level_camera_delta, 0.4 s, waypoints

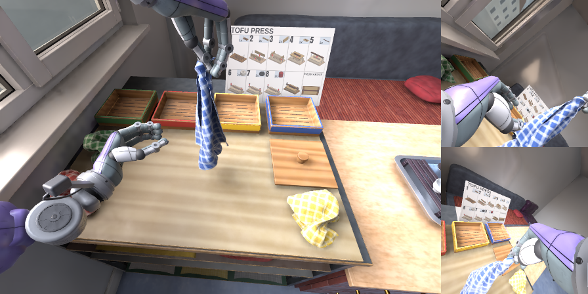R -23 170 332, 13 99 0, 82 -11 56, 0, tips 12 51 123, 22 49 125, 3 52 128, -13 47 122. L -139 310 293, 87 6 48, 48 1 -88, 29, tips 15 -25 124, 21 -69 125, 4 -69 125, -12 -69 122. Base. Head 0 50. Camera 540, 0 77 64, 100 0 0

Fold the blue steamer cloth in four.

R461522475508479500500t509537476i495474486m503482490 L444507486497528505500t500499500i500501500m500500501r500501500 B500499500 E500500
